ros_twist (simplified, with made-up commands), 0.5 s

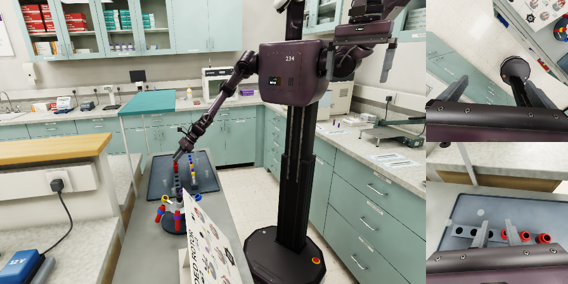R 416 -478 138, 64 -31 -70, -42 -91 2, 30. L 421 353 609, 0 0 -100, 0 -100 0, 110. Base. Camera 1098 518 684, -66 -66 -36, -70 72 -5

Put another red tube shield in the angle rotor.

right_twist: {linear: {x: -0.022, y: -0.026, z: -0.048}, angular: {x: 0.04, y: -0.01, z: -0.11}}
right_gripper: {position: 0.030}
left_twist: {linear: {x: 0.001, y: 0.000, z: 0.000}, angular: {x: 0.00, y: 0.00, z: 0.00}}
left_gripper: {position: 0.110}
cmd_vel: {linear: {x: 0.000, y: 0.000}, angular: {z: 0.000}}
